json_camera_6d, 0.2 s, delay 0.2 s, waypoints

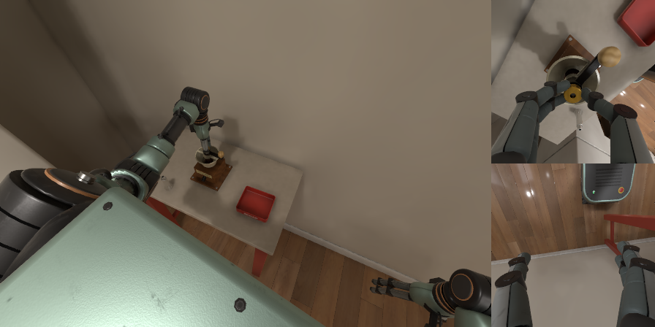R 430 376 566, 0 59 81, -85 -42 31, 126, tips 0 -75 146, 12 74 147, -12 74 147. L -161 -66 857, 0 59 81, 20 79 -58, 16, tips 0 19 144, 12 -12 145, -12 -16 146. Base. Head 32 54. Camera 848, 0 -59 -81
{"right": {"position": [0.430, 0.376, 0.566], "rotation": [-0.523, 0.688, -0.503, -0.852, -0.423, 0.308], "gripper": 0.126, "thumb": [0.000, -0.075, 0.146], "index": [0.012, 0.074, 0.147], "middle": [-0.012, 0.074, 0.147]}, "left": {"position": [-0.161, -0.066, 0.857], "rotation": [0.979, -0.164, 0.122, 0.204, 0.791, -0.577], "gripper": 0.016, "thumb": [0.000, 0.019, 0.144], "index": [0.012, -0.012, 0.145], "middle": [-0.012, -0.016, 0.146]}, "base": [0.000, 0.000, 0.000], "head": [0.550, 0.940]}

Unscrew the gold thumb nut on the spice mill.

{"right": {"position": [0.430, 0.376, 0.566], "rotation": [-0.523, 0.689, -0.502, -0.852, -0.423, 0.308], "gripper": 0.126, "thumb": [0.000, -0.075, 0.146], "index": [0.012, 0.074, 0.147], "middle": [-0.012, 0.074, 0.147]}, "left": {"position": [-0.163, -0.067, 0.857], "rotation": [0.780, -0.504, 0.371, 0.626, 0.629, -0.461], "gripper": 0.001, "thumb": [0.000, -0.011, 0.129], "index": [0.012, 0.006, 0.136], "middle": [-0.012, 0.008, 0.135]}, "base": [0.000, 0.000, -0.001], "head": [0.549, 0.940]}
